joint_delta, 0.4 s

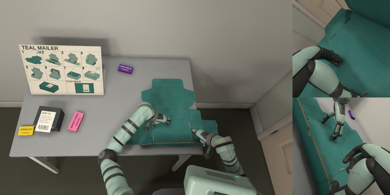R joints 36 20 -14 137 83 -141 71, 430 -110 872, 2 1 -100, 86 50 2, 28, tips 13 11 90, 13 67 92, 5 37 63. L joints 58 32 -34 85 103 -89 -17, 546 61 793, 2 -3 -100, -9 100 -4, 71, tips 13 2 104, 18 -81 106, 4 -81 105. Torso joints 169. Base. Camera 80 243 1974, 47 -8 -88, -3 -100 7

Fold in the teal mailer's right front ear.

R504595534484615512498500t500500500i499500500m501500500 L496493495487493502492496t501496500i500500500m500499501
